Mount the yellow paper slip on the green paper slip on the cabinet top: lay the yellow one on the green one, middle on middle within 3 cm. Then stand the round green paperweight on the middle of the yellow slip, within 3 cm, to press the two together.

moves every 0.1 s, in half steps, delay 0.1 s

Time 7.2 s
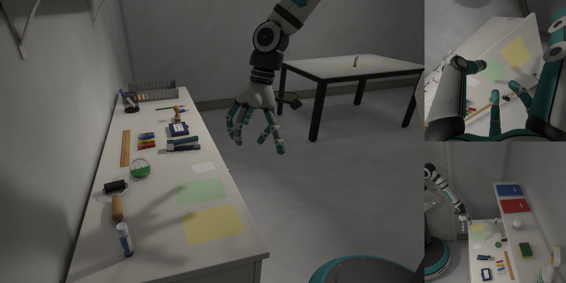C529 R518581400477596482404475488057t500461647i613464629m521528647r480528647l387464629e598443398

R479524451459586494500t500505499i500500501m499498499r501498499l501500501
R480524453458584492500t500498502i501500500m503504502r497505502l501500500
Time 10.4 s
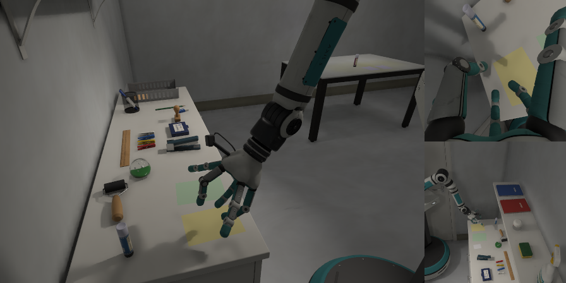C529 R495604364439576478572565526056t500464647i613463629m521529647r479529647l387464629e576464382

R485532533499508502500
R491532524500506500500
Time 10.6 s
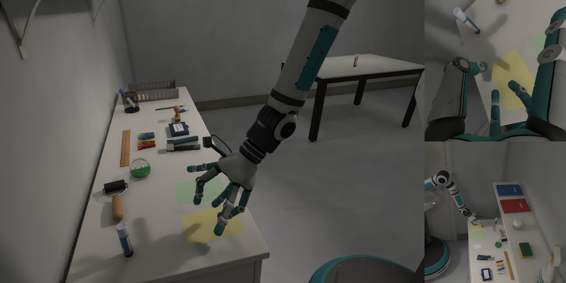C529 R493607368438576479572565523056t500464647i613463629m521529647r479529647l387464629e574467383

R495526515502504501500
R499514506
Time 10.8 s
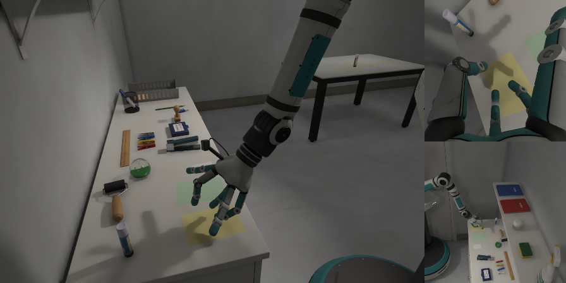C529 R491611370438576481573565522056t500464647i613463629m521529647r479529647l387464629e571470384

hold
hold
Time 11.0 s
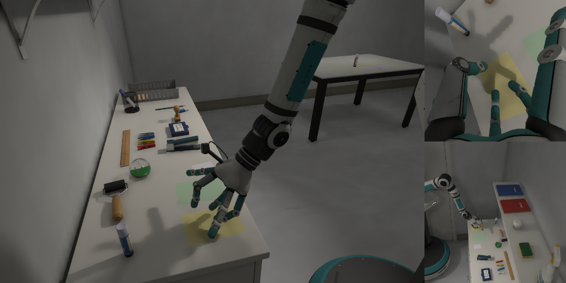C529 R491613371437576482573565521056t500464647i613463629m521529647r479529647l387464629e570472384

R504498502
R504502502
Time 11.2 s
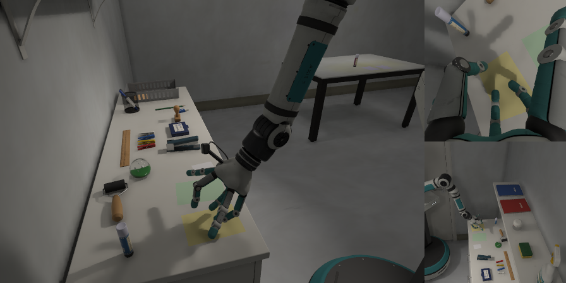C529 R491613371437576482573565521056t500464647i613463629m521529647r479529647l387464629e570472384

R502506501
R503506499
